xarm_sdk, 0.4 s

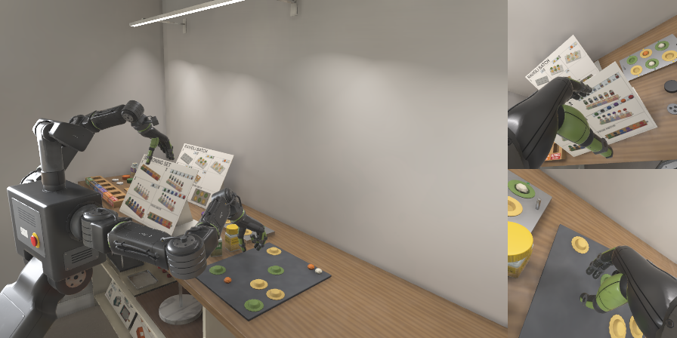R 451 -460 69, 1 0 -100, 88 -48 1, 34, tips 15 22 125, 23 71 126, 6 71 126, -10 41 66, -21 39 60. L 426 -13 318, 0 0 -100, -100 0 0, 96, tips 15 12 123, 21 -106 124, 4 -106 125, -13 -107 122, -28 -104 102. Base. Camera -457 -1135 645, 78 58 -25, 60 -80 3
right.set_servo_cartesian([450.7, -459.8, 69.2, 179.3, -0.2, 61.6])
right.set_gripper_position(302)
right.move_thumb(15.3, 22.2, 124.8)
right.move_index(23.5, 71.2, 125.7)
right.move_middle(6.2, 71.4, 125.8)
right.move_ring(-10.2, 40.7, 66.0)
right.move_little(-21.2, 39.4, 59.6)
left.set_servo_cartesian([426.3, -12.5, 317.6, 179.9, 0.0, -89.9])
left.set_gripper_position(850)
left.move_thumb(15.0, 12.0, 123.1)
left.move_index(21.1, -105.6, 124.2)
left.move_middle(4.0, -106.2, 125.3)
left.move_ring(-12.5, -106.9, 121.5)
left.move_little(-28.1, -104.4, 102.2)
base.move(0.0, 0.0, 0.0)

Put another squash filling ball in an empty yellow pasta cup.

right.set_servo_cartesian([351.8, -476.0, 67.5, 179.5, 0.0, 62.5])
right.set_gripper_position(305)
right.move_thumb(14.6, 22.0, 124.8)
right.move_middle(6.1, 71.0, 125.7)
right.move_little(-20.8, 39.5, 59.5)
left.set_servo_cartesian([426.1, -12.3, 317.5, 179.9, 0.0, -89.9])
base.move(0.0, 0.3, 0.0)
